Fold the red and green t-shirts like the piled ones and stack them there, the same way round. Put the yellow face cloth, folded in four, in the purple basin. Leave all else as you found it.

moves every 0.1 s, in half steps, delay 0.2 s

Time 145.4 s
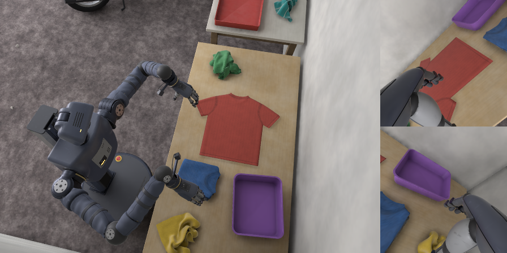C563 R495837338500600500594500466096t515488623i521606624m504606625r487607622l472604602e420820292 L487843461500600500406500534096t515512623i521394624m504394625r487393622l472396602e428846519

hold
R500496500 L500496500
R500488500e500488500 L500488500e500488500
R500474500e500474500 L500476500e500476500
R498462499e500464500 L498464499e500464500
R498454499e500458500 L498454499e499452502
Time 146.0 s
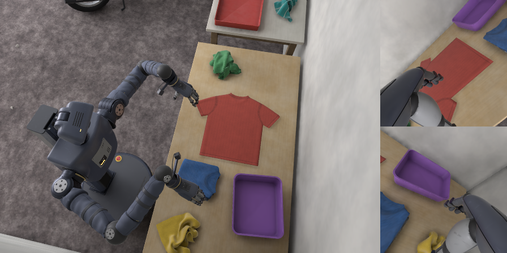C563 R495836338500600500594500466096t515488623i521606624m504606625r487607622l472604602e420819292 L487842461500600500406500534096t515512623i521394624m504394625r487393622l472396602e428845520

R500448500e501452503 L500448500e499446502
R500450500e501454503 L500450500e499448502
R500460500e500460500 L500458500e500460500
R500460500e500460500 L500458500e500460500
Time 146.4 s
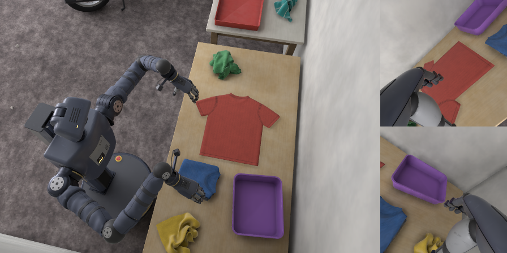C563 R495825338500600500594500466096t515488623i521606624m504606625r487607622l472604602e420810292 L487831461500600500406500534096t515512623i521394624m504394625r487393622l472396602e428835520

R500462500e500460500 L500460500e500462500
R498460499e500460500 L500460500e500460500
R498462499e500462500 L500462500e500464500
R500464500e500464500 L500464500e500466500
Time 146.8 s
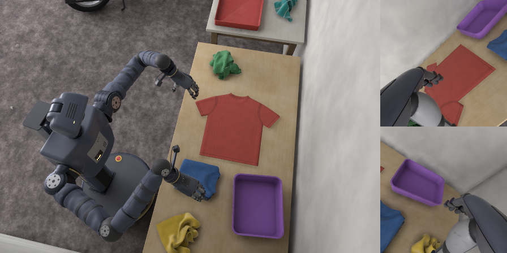C563 R495817338500600500594500466096t515488623i521606624m504606625r487607622l472604602e420801292 L487823461500600500406500534096t515512623i521394624m504394625r487393622l472396602e428825520

R500464500e500464500 L498464499e500464500
R500464500e500464500 L498464499e500464500
R500464500e500464500 L500464500e500464500
R500466500e500464500 L500464500e500466500
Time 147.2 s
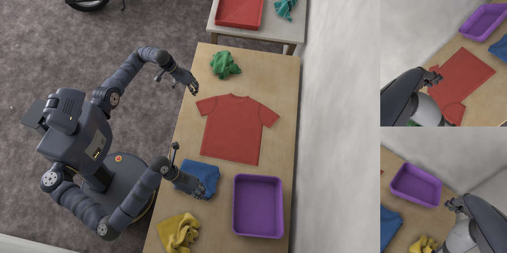C563 R495808338500600500594500466096t515488623i521606624m504606625r487607622l472604602e420793292 L487814461500600500406500534096t515512623i521394624m504394625r487393622l472396602e428817520

R500464500e500464500 L500464500e500464500
R498464499e500464500 L500464500e500464500
R498466499e500466500 L500464500e500466500
R500470500e501468498 L498470499e501472498
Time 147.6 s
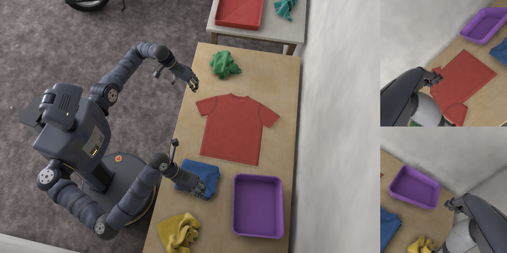C563 R495800338500600500594500466096t515488623i521606624m504606625r487607622l472604602e420785292 L487806461500600500406500534096t515512623i521394624m504394625r487393622l472396602e428809520

R500478500e499474497 L498480499e503486495
Re499486497 L500492500
hold
hold
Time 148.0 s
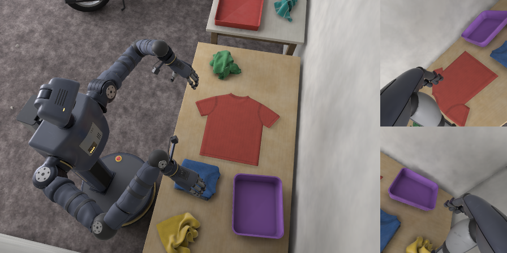C563 R495795338500600500594500466096t515488623i521606624m504606625r487607622l472604602e420778292 L487800461500600500406500534096t515512623i521394624m504394625r487393622l472396602e428804520

L500498500
hold
hold
B500500505
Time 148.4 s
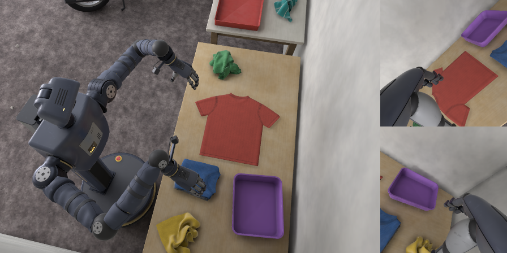C563 R495795338500600500594500466096t515488623i521606624m504606625r487607622l472604602e420778292 L487800461500600500406500534096t515512623i521394624m504394625r487393622l472396602e429804519

B500500513
B500500523
L498500503 B500500532
R500498504 B500500541
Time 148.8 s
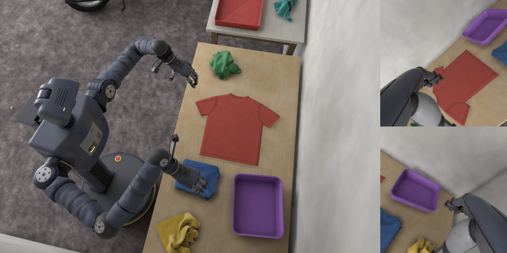C563 R496795341500600500595500468096t515488623i521606624m504606625r487607622l472604602e421778293 L485800464500600500405500532096t515512623i521394624m504394625r487393622l472396602e427804521

B500500549
L499500502 B500500556
R499500502 B500500563
B500500568
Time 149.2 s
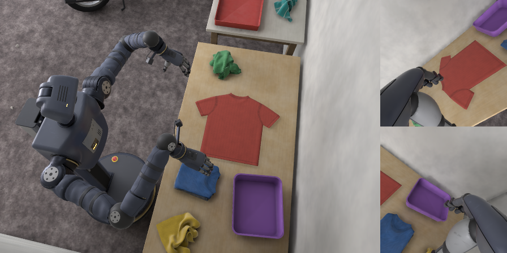C563 R503795360500600500598500481096t515488623i521606624m504606625r487607622l472604602e434778301 L476800481500600500402500519096t515512623i521394624m504394625r487393622l472396602e412804528

B500500573
B500500577
R499498502 L497498501 B500500580
B500500581
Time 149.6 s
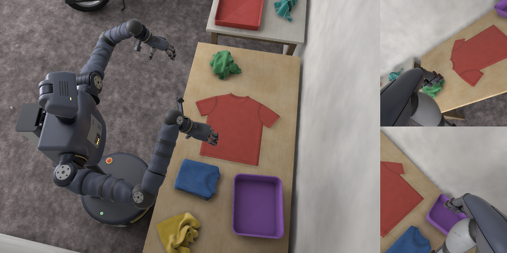C563 R507795392500600500600500502096t515488623i521606624m504606625r487607622l472604602e452778319 L456800504500600500400500498096t515512623i521394624m504394625r487393622l472396602e385804536

B500500581
B500500581
B500500579
B500500577
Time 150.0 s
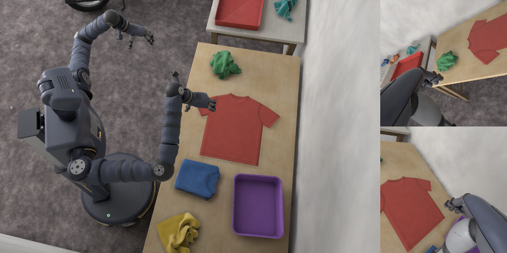C563 R505795429500600500597500526096t515488623i521606624m504606625r487607622l472604602e468778345 L427800525500600500403500474096t515512623i521394624m504394625r487393622l472396602e351805539

B500500573
R501500498 B500500568
B500500561
B500500555
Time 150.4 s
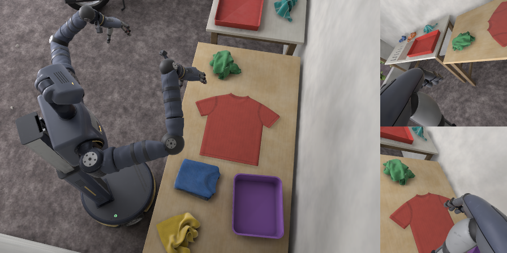C563 R494795462500600500588500547096t515488623i521606624m504606625r487607622l472604602e478778372 L396800538500600500412500453096t515512623i521394624m504394625r487393622l472396602e319805534

R502500497 B500500548
L503500499 B500500540
B500500530
B500500521
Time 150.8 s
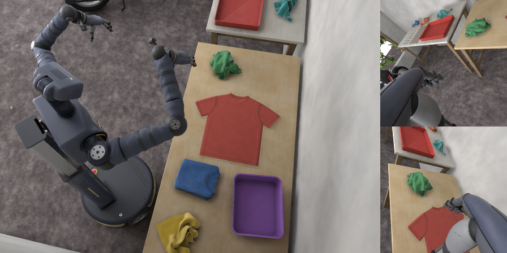C563 R482795483500600500579500561096t515488623i521606624m504606625r487607622l472604602e481778393 L374800542500600500421500439096t515512623i521394624m504394625r487393622l472396602e296805525

R502500497 L504498498 B500500512
R503500495 B501500505
B507500500
B517500499
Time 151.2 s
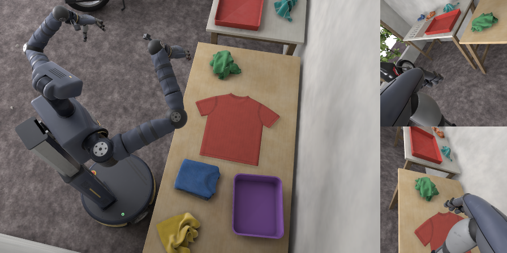C563 R478795490500600500576500565096t515488623i521606624m504606625r487607622l472604602e481778402 L366800543500600500424500435096t515512623i521394624m504394625r487393622l472396602e287804521

B527500500
B536500500
L506504506 B545500500
B552500501
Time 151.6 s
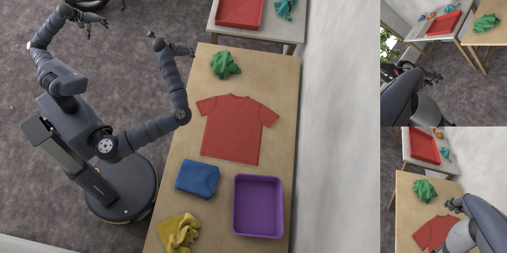C563 R482794493500600500576500565096t515488623i521606624m504606625r487607622l472604602e486778406 L371800547500600500424501435096t515512623i521394624m504394625r487393622l472396602e292804525

B558500501
B562500501
B566500501
B568500501
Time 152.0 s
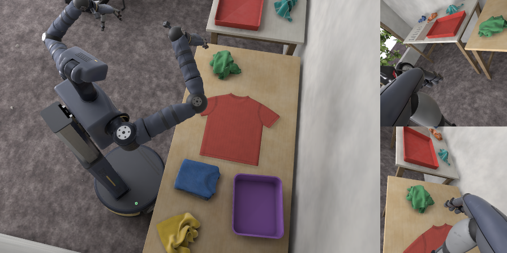C563 R502795510500600500576500565096t515488623i521606624m504606625r487607622l472604602e503778420 L390800564500600500424500435096t515512623i521394624m504394625r487393622l472396602e309804539

B568500501
B567500501
B565500501
B561500500
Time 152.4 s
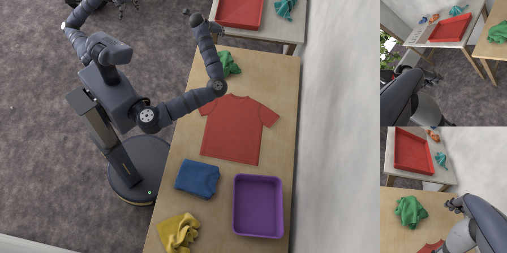C563 R521795528500600500576500565096t515488623i521606624m504606625r487607622l472604602e525778440 L410800581500600500424500434096t515512623i521394624m504394625r487393622l472396602e330804558

B555500500
B548500501
B540500501
B532500500
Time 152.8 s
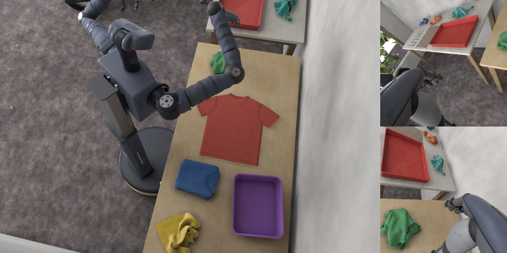C563 R544795547500600500575500566096t515488623i521606624m504606625r487607622l472604602e545778457 L432800600500600500425500434096t515512623i521394624m504394625r487393622l472396602e350804575

B522500500
B512500500
B504500498
B500500492
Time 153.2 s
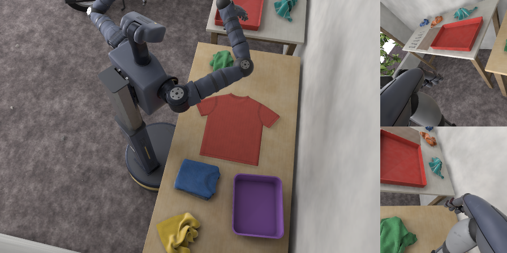C563 R553795556500600500575501566096t515488623i521606624m504606625r487607622l472604602e556778467 L441801609500600500425500434096t515512623i521394624m504394625r487393622l472396602e361804585

B499500482
B500500470
R507502500 L507500500 B500500460
B500500452
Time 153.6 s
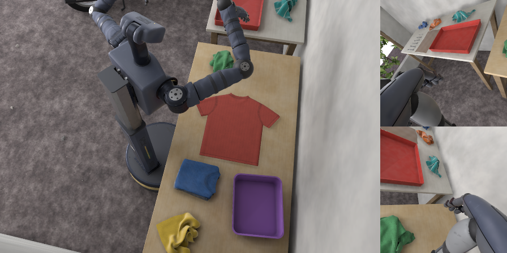C563 R555795551500600500578500563096t515488623i521606624m504606625r487607622l472604602e557778465 L445800608500600500422500437096t515512623i521394624m504394625r487393622l472396602e365804587

R502500497 B500500445
L499498497 B500500438
R499498497 B500500431
L503500499 B500500426
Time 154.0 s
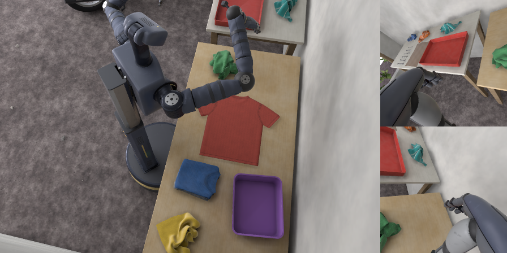C563 R568795531500600500586500550096t515488623i521606624m504606625r487607622l472604602e556778447 L468800604500600500414500449096t515512623i521394624m504394625r487393622l472396602e382803595

R502500497 B500500423
B500500421
B500500420
B500500420
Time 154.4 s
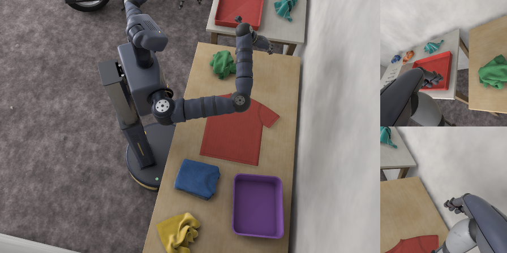C563 R579795499500600500595500530096t515488623i521606624m504606625r487607622l472604602e549778420 L499800593500600500405500470096t515512623i521394624m504394625r487393622l472396602e412803603

B500500422
B500500425
B500500430
B500500436
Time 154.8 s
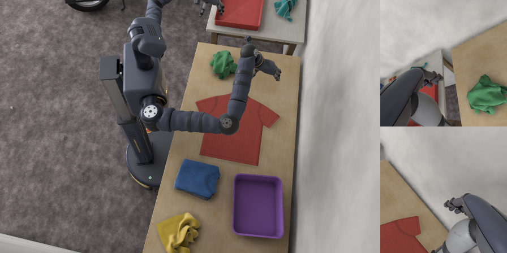C563 R583795463500600500600500506096t515488623i521606624m504606625r487607622l472604602e535778394 L527800573500600500400500494096t515512623i521394624m504394625r487393622l472396602e446803604

R499500502 B500500443
B500500450
B500500459
L499500502 B500500468
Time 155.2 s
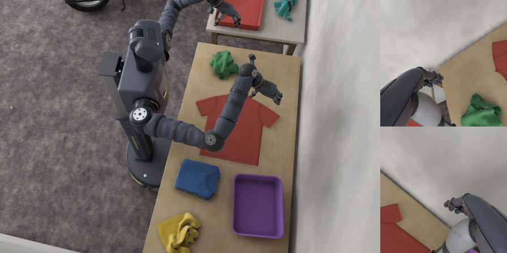C563 R580795435500600500599500488096t515488623i521606624m504606625r487607622l472604602e519778375 L546800553500600500401500512096t515512623i521394624m504394625r487393622l472396602e473803599

L498500503 B500500478
R500498504 B500500489
L498500503
hold
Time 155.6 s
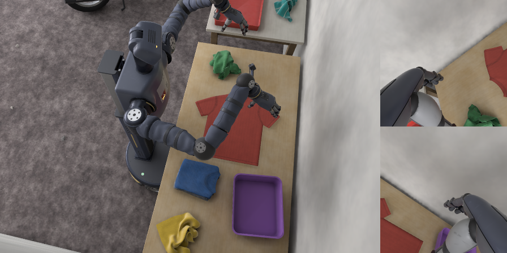C563 R577795422500600500598500479096t515488623i521606624m504606625r487607622l472604602e509778367 L553800543500600500402500521096t515512623i521394624m504394625r487393622l472396602e486803594

R499500502
hold
hold
hold
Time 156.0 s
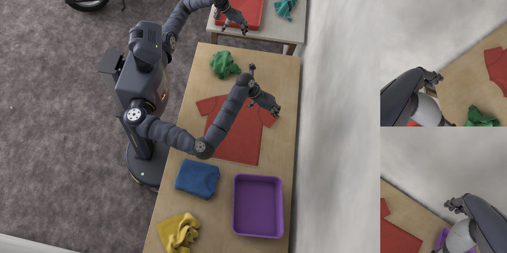C563 R577795423500600500598500479096t515488623i521606624m504606625r487607622l472604602e509778367 L553800544500600500402500521096t515512623i521394624m504394625r487393622l472396602e487804593

Le506508497
Le514516492
Le518522490
R501502498t500507501i500493501m500492500r500493500l500495503 L503502495t500493501i500507501m500508500r500508500l500505503
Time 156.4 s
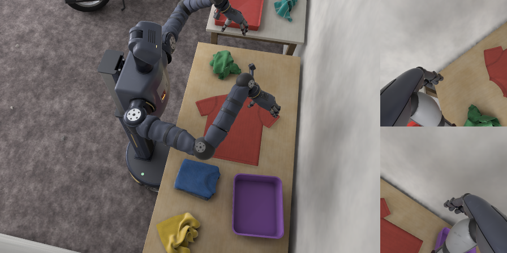C563 R577795423500600500598500479096t515488623i521606624m504606625r487607622l472604602e509778367 L553800544500600500402500521096t515512623i521394624m504394625r487393622l472396602e488804593

R500508496t500512501i500488501m500488500r500488500l500491505 L510506483t500489501i500512501m500512500r500512500l500509505
R500514493t500512501i500487501m500488500r500488500l500491504 L520510470t500488501i500513501m500512500r500512500l501509504
R501522491t500512500i500489500m500488500r500488500l501490504 L530514457t500488500i500511500m500512500r500512500l501510504e517466498
R501528487t500512500i500489500m500488500r500488500l501492503 L538522448t500488500i500511500m500512500r500512500l500508503e549504480
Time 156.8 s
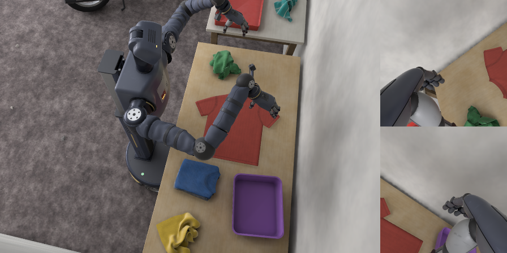C563 R577796422500600500598500479085t515497624i521596626m504597625r488598622l472598606e509778366 L554801541500600500402500521085t515503624i521404626m504403625r487403622l472402606e490805592

R503536483t500513500i500489500m500488500r500488500l500487502 L549530436t500488500i500511500m500512500r500512500l500513502
R506542482t500513500i500489500m500488500r500488500l500487501 L553536429t500487500i500511500m500512500r500512500l500513501
R505546484t500506500i500498500m500499500r500495500l500494500 L552536428t500494500i500502500m500501500r500505500l500506500
R501544482500502500500t500499500i500499500m500499500l500501499 L549538432t500501500i500501500m500501500l500499500
